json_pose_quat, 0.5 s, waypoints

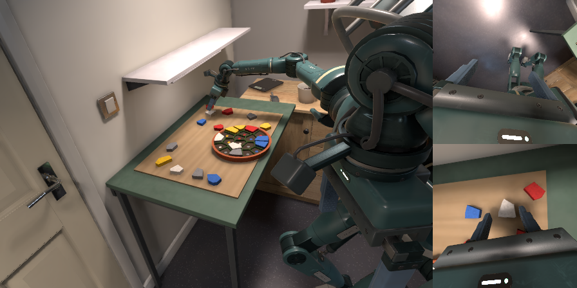R 434 -705 66, 43 -16 -89, -37 -93 0, 59. L 284 306 347, 0 0 -100, 0 -100 0, 110. Base. Camera 423 489 626, 1 -83 -55, -99 6 -10
{"right": {"position": [0.434, -0.705, 0.066], "rotation": [0.042, 0.955, -0.183, 0.232], "gripper": 0.059}, "left": {"position": [0.284, 0.306, 0.347], "rotation": [0.000, 1.000, 0.000, 0.000], "gripper": 0.110}, "base": [0.000, 0.000, 0.000]}

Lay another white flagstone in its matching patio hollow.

{"right": {"position": [0.435, -0.706, 0.035], "rotation": [0.045, 0.954, -0.186, 0.233]}}
